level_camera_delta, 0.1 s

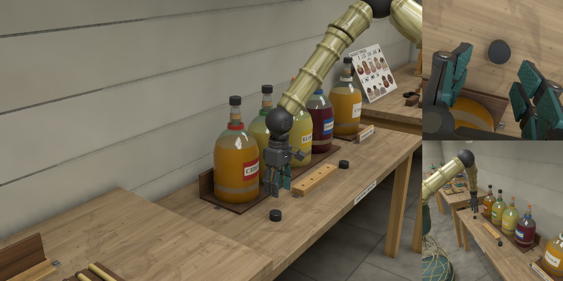R 198 657 1249, 0 100 0, -66 0 -75, 58. Base. Camera 770, -1 36 93, 100 3 0

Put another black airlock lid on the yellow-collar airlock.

R497536491500500501500 B500500500
